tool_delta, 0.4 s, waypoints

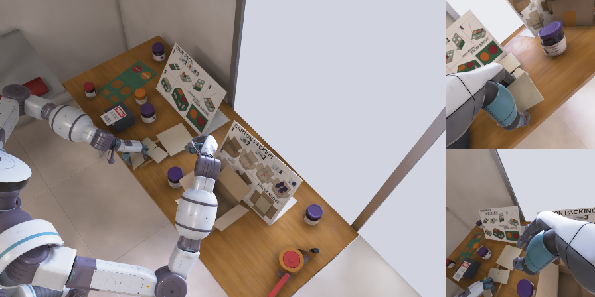R -60 1470 951, -60 66 45, 68 14 72, 27, tips 21 34 153, 30 81 154, 6 82 155. L -347 1793 1064, 1 100 1, -90 1 -44, 43, tips 22 -27 152, 30 -88 154, 6 -93 154. Base. Camera 1828, 4 84 54, 100 -5 0

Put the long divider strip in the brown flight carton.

R500500500500500500501t500500500i500500500m499500500 L500500495500500500478t501493500i500506500m500507500 B500500500
